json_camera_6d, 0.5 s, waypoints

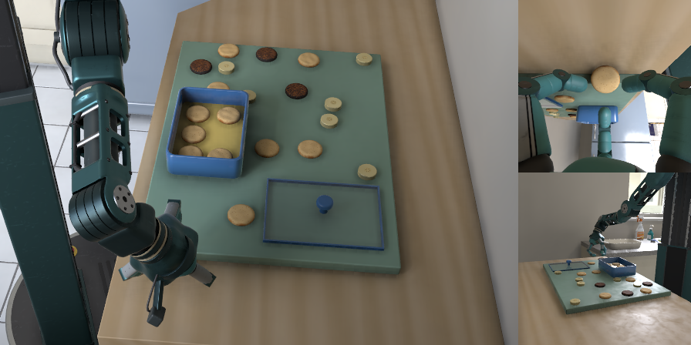R -130 126 1102, 1 18 98, -83 -55 11, 48, tips 0 -33 137, 28 16 137, -28 16 137. Base. Camera 1829, 4 -70 -72
{"arm": {"position": [-0.130, 0.126, 1.102], "rotation": [-0.562, 0.815, -0.139, -0.827, -0.552, 0.108], "gripper": 0.048, "thumb": [0.000, -0.033, 0.137], "index": [0.028, 0.016, 0.137], "middle": [-0.028, 0.016, 0.137]}, "base": [0.000, 0.000, 0.000]}

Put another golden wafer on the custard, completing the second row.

{"arm": {"position": [-0.131, 0.134, 1.137], "rotation": [-0.567, 0.812, -0.137, -0.824, -0.558, 0.101], "gripper": 0.048, "thumb": [0.000, -0.033, 0.137], "index": [0.028, 0.016, 0.137], "middle": [-0.028, 0.016, 0.137]}, "base": [0.000, 0.000, 0.000]}
